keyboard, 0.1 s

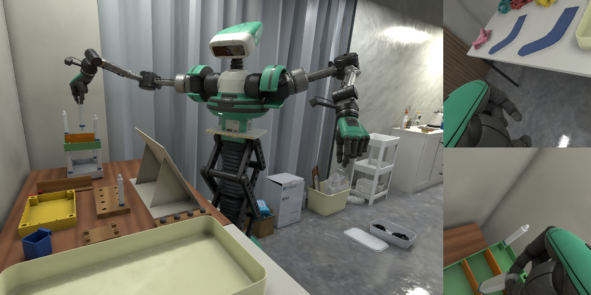R -670 100 1161, 0 100 -1, -89 1 45, 1, tips 15 34 124, 16 55 125, 6 45 63, -11 43 56, -22 42 51. L 379 209 705, -1 100 0, 9 0 100, 11, tips 15 -28 124, 16 -65 125, 6 -43 74, -10 -41 66, -21 -39 60. Base. Camera 479, 1 25 97, 100 -4 0

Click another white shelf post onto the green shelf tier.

R> a6 f1 w23 e4 x1
